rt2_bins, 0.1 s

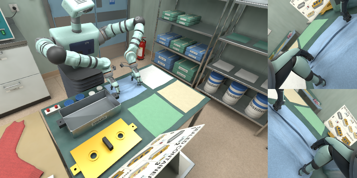R 507 28 855, 2 0 -100, 100 -1 2, 67, tips 13 -6 104, 17 71 105, 3 78 105. L 509 217 855, 1 0 -100, -100 2 -1, 66, tips 12 5 104, 17 -70 105, 3 -78 105. Base. Camera 1126 -378 1517, -56 52 -65, 64 76 6

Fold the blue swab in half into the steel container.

0 128 128 128 128 128 128 57 128 131 128 128 127 128 128 128 128 127 128 129 128 128 128 95 128 124 128 128 131 128 128 128 128 128 128 128
